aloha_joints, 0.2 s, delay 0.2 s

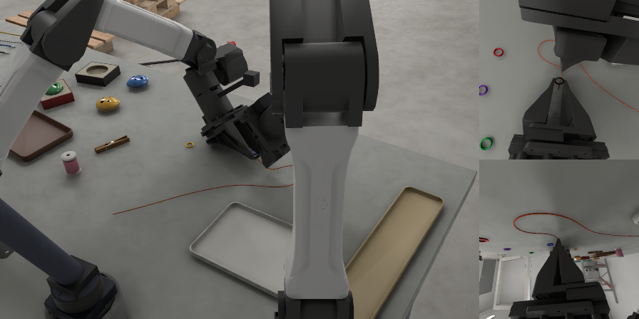R joints 25 13 118 20 63 -43, 390 -89 21, 19 60 -78, -96 27 -3, 0. L joints 28 48 77 50 46 97, 407 -54 27, -26 -64 -72, -92 39 -2, 17. Camera -245 -390 576, 69 39 -61, 46 -89 -5
[0.490, 0.832, 1.343, 0.865, 0.811, 1.693, 0.23, 0.436, 0.223, 2.068, 0.350, 1.096, -0.744, 0.00]

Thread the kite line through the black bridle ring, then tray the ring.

[0.490, 0.832, 1.346, 0.850, 0.813, 1.696, 0.20, 0.436, 0.239, 2.068, 0.332, 1.096, -0.746, 0.00]
